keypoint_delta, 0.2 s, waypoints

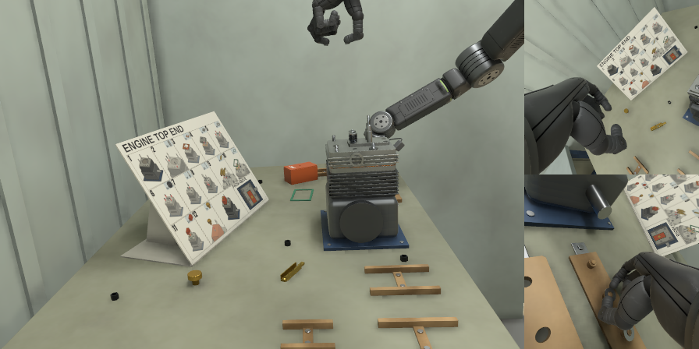R 243 431 1256, 0 100 0, -91 0 -42, 6, tips 15 25 91, 15 50 91, 5 37 55, -8 34 49, -18 33 45. L 122 16 792, 0 100 0, 90 0 -43, 14, tips 14 -21 91, 14 -58 91, 5 -37 63, -8 -33 56, -18 -33 50. Base. Camera 1184, -2 27 96, 100 8 0

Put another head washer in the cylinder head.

R500481498494499498506499503t500505498i501496498m500500499r499501499l500501499 L500500500504500498496500502t500500500i500500500m500500499r500500500l500500499 B500500500
